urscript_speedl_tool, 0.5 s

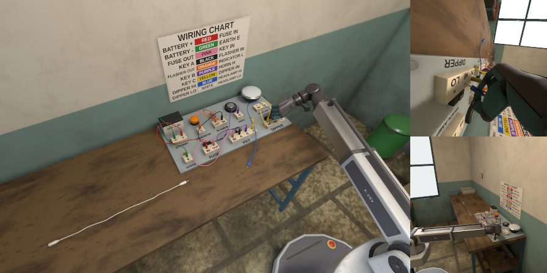R 325 774 809, -67 60 43, -54 -2 -84, 0, tips 19 37 104, 19 57 103, 7 32 71, -8 29 65, -17 31 57. Base. Camera 841, -2 76 65, 100 3 0

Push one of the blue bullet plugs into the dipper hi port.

speedl(in_tool([0.008, 0.000, -0.004, -0.01, -0.18, 0.01]), a=5)
rq_move(255)
set_thumb([-0.001, -0.002, 0.002])
set_index([0.000, 0.000, 0.000])
set_middle([0.000, 0.000, 0.007])
set_ring([0.000, 0.000, 0.004])
set_little([-0.002, 0.000, 0.007])
set_base([0.000, 0.000, 0.000])
